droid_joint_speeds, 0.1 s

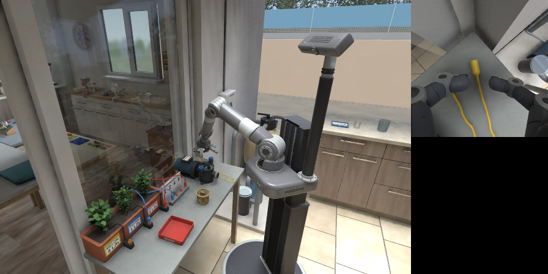R joints 55 62 -26 85 -123 -18 -110, 249 -720 91, 3 -46 -89, -100 -4 -1, 27, tips 0 -27 158, 30 125 157, 0 24 160, -30 125 157. Torso joints 869. Base. Camera 695 963 1018, -25 -88 -41, -96 28 -1

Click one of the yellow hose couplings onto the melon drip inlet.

[-0.01, 0.12, -0.06, -0.13, -0.03, -0.05, -0.01, 0.82, 0.000, 0.000, 0.000, 0.000, 0.000, 0.000, 0.000, 0.000, 0.000, 0.000, 0.000, 0.000, 0.000, 0.000, 0.000, 0.00]
